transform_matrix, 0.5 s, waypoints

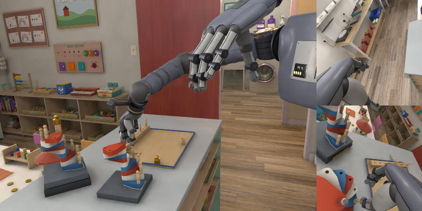R 597 -343 161, -1 9 -100, 26 -96 -9, 31, tips 15 24 124, 23 70 126, 6 70 126, -10 40 66, -21 39 59. L 517 180 466, 0 0 -100, -100 0 0, 96, tips 15 12 123, 21 -106 124, 4 -106 125, -13 -107 122, -28 -104 102. Base. Camera 760 546 541, -30 -92 -26, -95 32 -5
right matrix: 0.966 0.257 -0.015 0.597 0.257 -0.962 0.093 -0.343 0.010 -0.094 -0.996 0.161; gripper: 0.031; thumb: 0.015 0.024 0.124; index: 0.023 0.070 0.126; middle: 0.006 0.070 0.126; ring: -0.010 0.040 0.066; little: -0.021 0.039 0.059
left matrix: 0.001 -1.000 0.001 0.517 -1.000 -0.001 -0.002 0.180 0.002 -0.001 -1.000 0.466; gripper: 0.096; thumb: 0.015 0.012 0.123; index: 0.021 -0.106 0.124; middle: 0.004 -0.106 0.125; ring: -0.013 -0.107 0.122; little: -0.028 -0.104 0.102
base: 0.000 0.000 0.000

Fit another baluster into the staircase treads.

right matrix: 0.967 0.255 -0.024 0.595 0.256 -0.963 0.086 -0.347 -0.001 -0.090 -0.996 0.130; thumb: 0.015 0.025 0.125; index: 0.023 0.070 0.125; little: -0.021 0.040 0.059
left matrix: 0.001 -1.000 -0.002 0.519 -1.000 -0.001 -0.001 0.179 0.001 0.002 -1.000 0.465
base: 0.000 0.000 -0.001
